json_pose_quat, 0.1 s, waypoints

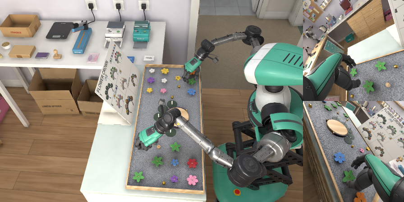R 435 -267 49, 0 1 -100, 82 57 1, 46, tips 15 16 125, 24 77 126, 6 77 125, -10 40 66, -21 39 60. L 635 268 160, -1 0 -100, -95 -31 0, 46, tips 15 -16 125, 23 -77 125, 6 -77 125, -10 -40 66, -21 -39 60. Base. Camera 515 883 1190, 10 -64 -76, -99 -9 -5
{"right": {"position": [0.435, -0.267, 0.049], "rotation": [0.000, 0.466, 0.885, 0.005], "gripper": 0.046, "thumb": [0.015, 0.016, 0.125], "index": [0.024, 0.077, 0.126], "middle": [0.006, 0.077, 0.125], "ring": [-0.010, 0.040, 0.066], "little": [-0.021, 0.039, 0.060]}, "left": {"position": [0.635, 0.268, 0.160], "rotation": [0.001, 0.810, -0.587, -0.002], "gripper": 0.046, "thumb": [0.015, -0.016, 0.125], "index": [0.023, -0.077, 0.125], "middle": [0.006, -0.077, 0.125], "ring": [-0.010, -0.040, 0.066], "little": [-0.021, -0.039, 0.060]}, "base": [0.000, 0.000, 0.000]}

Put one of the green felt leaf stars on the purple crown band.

{"right": {"position": [0.434, -0.267, 0.048], "rotation": [0.001, 0.467, 0.884, -0.002], "thumb": [0.015, 0.016, 0.124], "index": [0.023, 0.077, 0.126], "middle": [0.006, 0.078, 0.125], "ring": [-0.009, 0.040, 0.066]}, "left": {"position": [0.651, 0.310, 0.130], "rotation": [0.001, 0.825, -0.565, -0.003], "little": [-0.021, -0.039, 0.058]}, "base": [0.000, 0.000, -0.001]}
